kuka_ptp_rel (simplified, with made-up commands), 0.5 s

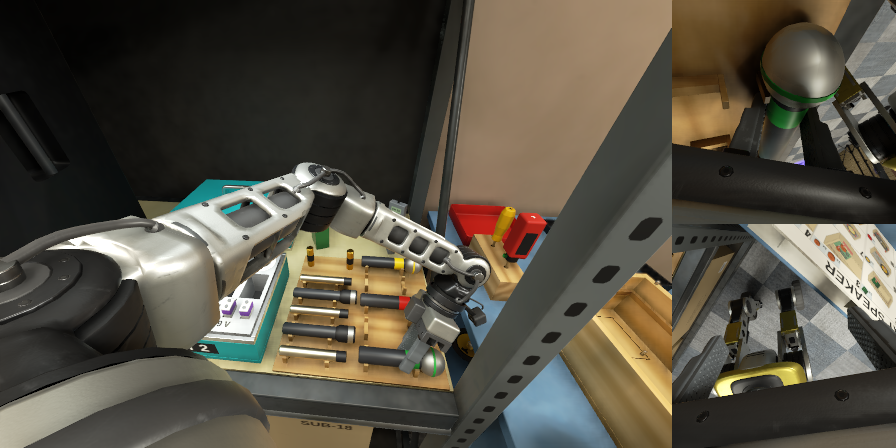R joints 117 48 -80 128 -57 101 -95, 281 -152 1167, 0 0 -100, 0 -100 0, 110. L joints 80 22 -111 75 -70 89 -8, 378 137 853, -54 10 -83, -73 -55 41, 31. Torso joints 455. Base. Head 43 35. Camera 104 60 1345, 59 56 -58, 68 -73 0

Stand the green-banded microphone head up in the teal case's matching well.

R: PTP_REL {A1 0.04, A2 0.06, A3 0.04, A4 0.10, A5 0.05, A6 -0.01, A7 0.06}
L: PTP_REL {A1 0.88, A2 0.67, A3 0.36, A4 1.45, A5 0.27, A6 0.38, A7 0.75}
L: GRIP(0.2)
